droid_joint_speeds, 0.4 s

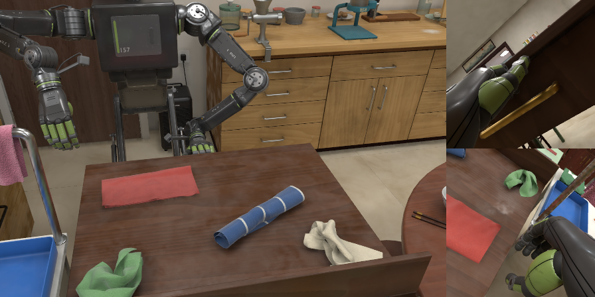R joints 113 49 -115 101 79 -49 56, 558 -190 932, -2 17 -99, 100 9 -1, 36, tips 15 21 124, 21 72 125, 4 72 125, -13 73 121, -27 75 109. L joints 48 40 -116 103 -56 -91 124, 454 159 704, 82 0 -58, -58 2 -82, 0, tips 64 -96 80, 23 -81 105, 5 -84 111, -13 -79 106, -33 -86 110. Torso joints 333. Base. Camera 1528 7 1496, -82 18 -54, 20 98 1

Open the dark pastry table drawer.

[0.00, 0.00, 0.00, 0.00, 0.00, 0.00, 0.00, 0.62, 0.000, 0.000, 0.000, 0.000, 0.000, 0.000, 0.000, 0.000, 0.000, 0.000, 0.000, 0.000, 0.000, 0.000, 0.000, -0.05, -0.04, 0.01, -0.10, -0.02, 0.01, 0.05, 1.00, 0.000, 0.000, 0.000, 0.000, 0.000, 0.000, 0.000, 0.000, 0.000, 0.000, 0.000, 0.000, 0.000, 0.000, 0.000, 0.000, 0.000, 0.000, 0.000]
